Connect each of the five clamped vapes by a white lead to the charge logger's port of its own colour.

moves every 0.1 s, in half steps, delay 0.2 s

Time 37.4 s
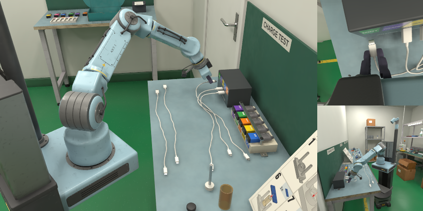C533 R553671565550587503507500400015e461589533

hold
hold
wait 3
R508500500
R516500498
R518500499
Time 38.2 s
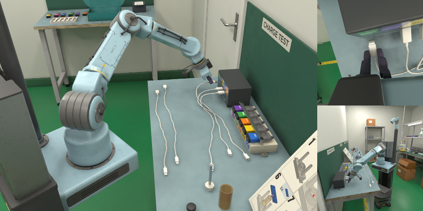C533 R554671565550587503507500400015e461590533

R516500500
R516500500
R518500499
R521502501
R521502501
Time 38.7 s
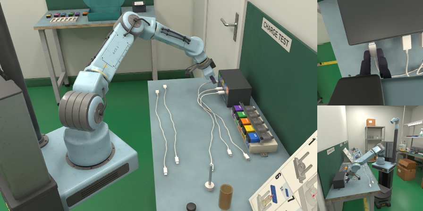C533 R557671565549587503506500400015e464591533

R516502500
hold
R510502499
R504502499
R500502498
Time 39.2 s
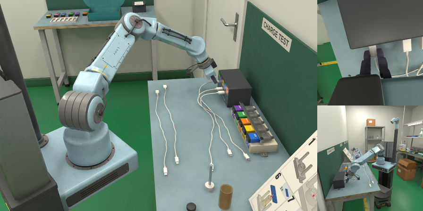C533 R558671565549587503506500400015e465592533

R498502499
hold
hold
R498500499498500501510
R498500499498500501506
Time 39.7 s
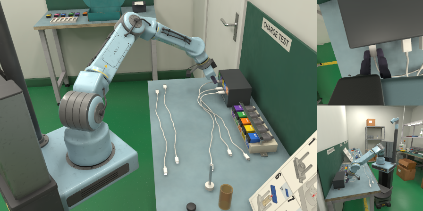C533 R558671565550586504507500400015e465591533

hold
hold
hold
hold
R493490498
R486480493500502500500
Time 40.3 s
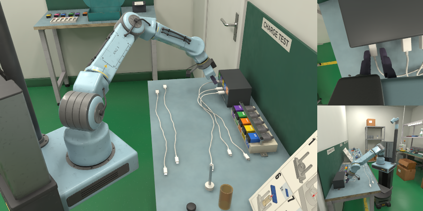C533 R558671565550587503507500400021e464591533

R484472479502510499500e475480500
R486470460501518502500e471480501
R485468442501526502500
R485468427501532502500
R487472419501536502500
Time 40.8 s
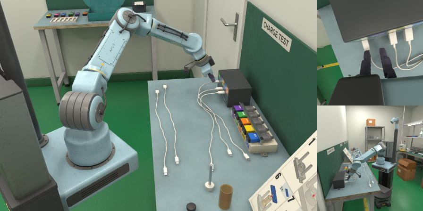C533 R554664557550587498495500400021e458586532

R491478416500536500500
R492486413500536500500
R497490410501536502500
R503496406501538502500
R505504406501536502500
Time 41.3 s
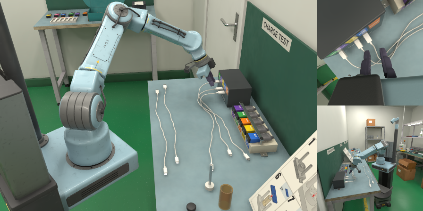C533 R552658534545587482462501407021e454581531

R505506406501536502500
R507506405501536502500
R506506410500536500500
R506506410500536500500
R505506408501536502500
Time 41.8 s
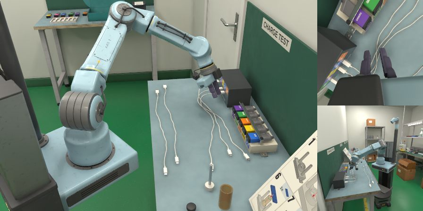C533 R553660509536588469433501426021e460581530

R505506406501536502500
R505508408501536502500e541516491
R504508410501536502500
R504512412501538502500
R504514412502536499500
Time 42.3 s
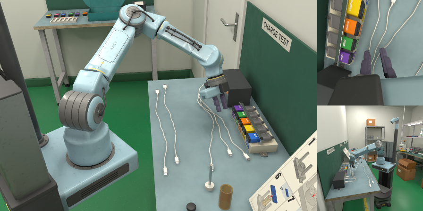C533 R555662484522589459412500452021e471584527

R505520414500536500500
R503524417501536502500
R502528427501532502500
R503526439500526500500
R502520458500518500500
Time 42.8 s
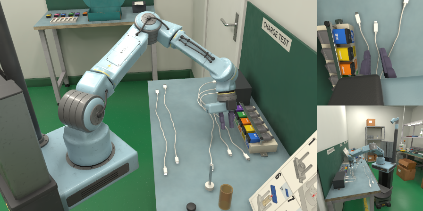C533 R556667461507589455401500484021e486590522

R502512475500512500500
R501506489
R499502498
hold
hold
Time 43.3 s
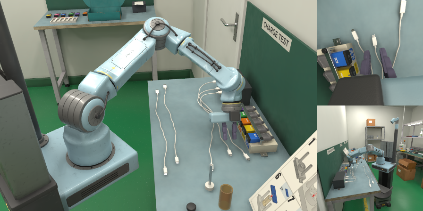C533 R556670455503589454400500494021e491593519

hold
R498512494
R497526490
R498538484500502500500
R497542480
R498536484
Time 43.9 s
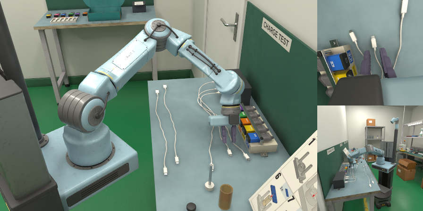C533 R555676452502589454400500495021e492596519

R499522490e510518497
R500510494
hold
R500500500
R500500500500500500479
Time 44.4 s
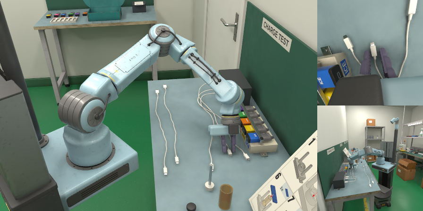C533 R555681450503589454400500495021e495599518

hold
hold
hold
hold
hold
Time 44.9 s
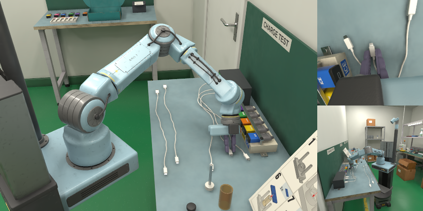C533 R555681450503589454400500495011e495599518

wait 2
R501488502500498500500
R499476504500496500500
R501468510500484500500
R502464514500472500500
R503462518500466500500
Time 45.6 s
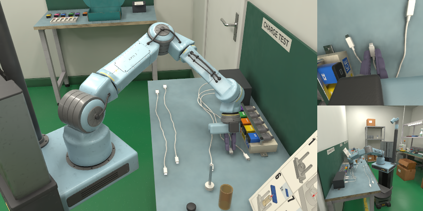C533 R555677451504589455400500492011e493595518

R501464520500464500500
R502468522500464500500
R500472523500462500500
R499476527500462500500
R498480532500464500500
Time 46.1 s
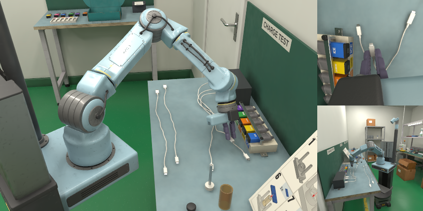C533 R556667457520589459410500457011e486580516

R497484536500464500500
R496488540500462500500
R495490545500462500500
R494494547500464500500
R492498550500464500500
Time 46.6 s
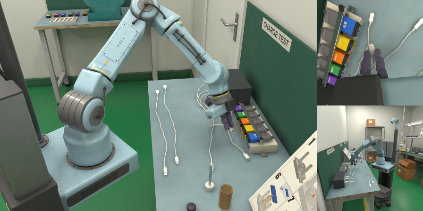C533 R555663466532589468428500430011e479567510

R492502548500462500500
R496504547500462500500
R501506543500464500500
R502508541500462500500
R506512538500462500500
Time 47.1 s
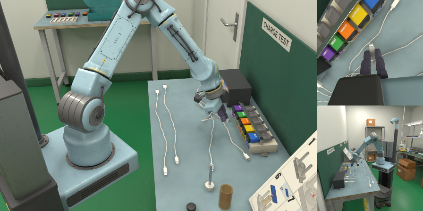C533 R553663479541589480456500410011e477558502

R509516535500462500500
R511518534500464500500
R512520532500464500500
R513518528500466500500
R513514519502476499500
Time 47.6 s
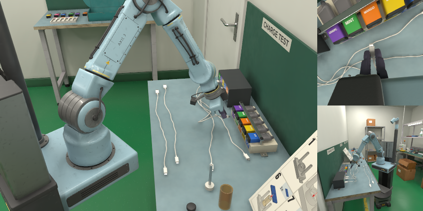C533 R556668489545589496493499400011e486554490

R509510512502484499500
hold
hold
hold
hold
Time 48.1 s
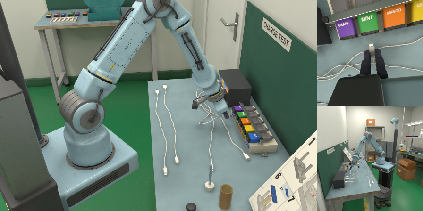C533 R558670492545589503507500400011e492555483

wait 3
R510500497
R520500497
R522502498
R520500499
R518500499
